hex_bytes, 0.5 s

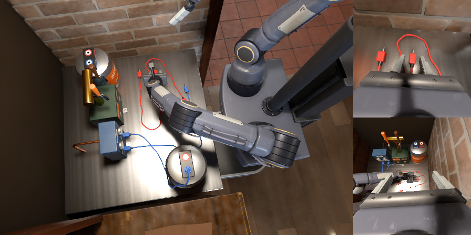R -25 637 584, -66 74 -15, -22 0 98, 110. L -115 1117 597, -7 68 73, 99 0 10, 40. Base. Camera 1142, -1 95 30, 100 1 0

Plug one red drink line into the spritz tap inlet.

8008008008008008000007E18038467FE7E1802FFF800800800
